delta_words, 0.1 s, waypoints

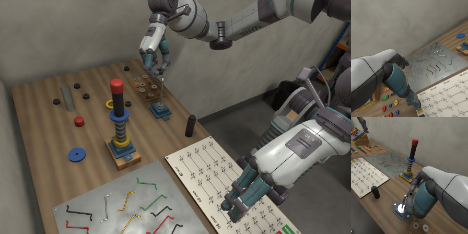R -8 466 704, 27 94 -21, -60 0 -80, 10, tips 24 36 133, 26 77 136, 9 55 83. L 203 389 220, 0 100 0, 84 0 55, 119, tips 21 13 152, 30 -130 154, 6 -130 154. Base. Camera 644, 8 69 72, 99 -11 0

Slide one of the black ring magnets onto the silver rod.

R right 13 down 14 near 10 tipaway 0 close 10t501503499i501497499m500500499 L right 0 B500500500
